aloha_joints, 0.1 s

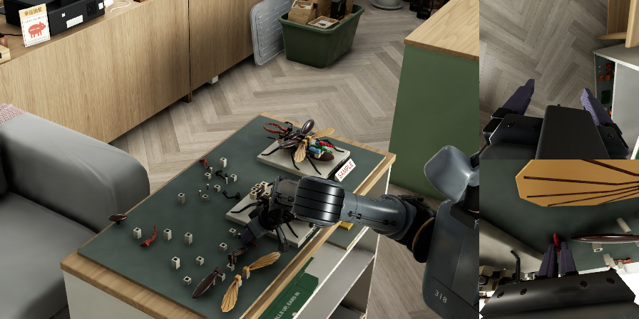R joints 121 -4 110 135 33 -16 -140, 250 -624 872, 11 -57 -82, 98 20 -1, 11. L joints 22 -10 -37 90 13 -114 26, 462 -37 707, 0 0 -100, 0 -100 0, 94. Torso joints 251. Base. Camera 1135 634 2110, -47 -70 -54, -84 55 2
[0.388, -0.181, -0.643, 1.571, 0.229, -1.997, 0.450, 1.00, 2.119, -0.069, 1.913, 2.352, 0.579, -0.276, -2.436, 0.12, 0.251, 0.000, 0.000, 0.000]

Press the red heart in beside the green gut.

[0.388, -0.181, -0.643, 1.571, 0.229, -1.997, 0.450, 1.00, 2.120, -0.070, 1.912, 2.353, 0.580, -0.275, -2.438, 0.00, 0.251, 0.000, 0.000, 0.000]
